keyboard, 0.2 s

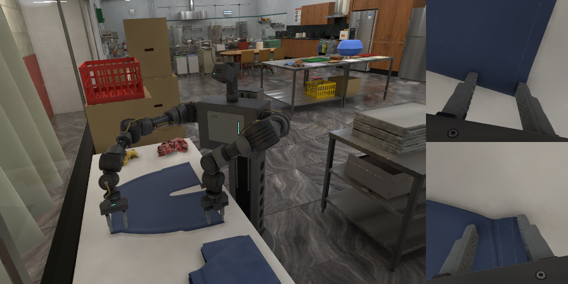R -453 778 917, 11 94 -32, -94 0 -34, 51. L -31 779 943, -1 100 0, 94 1 34, 50. Base. Camera 1604, -2 40 92, 100 5 0

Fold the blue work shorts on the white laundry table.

R> f6 L> f5
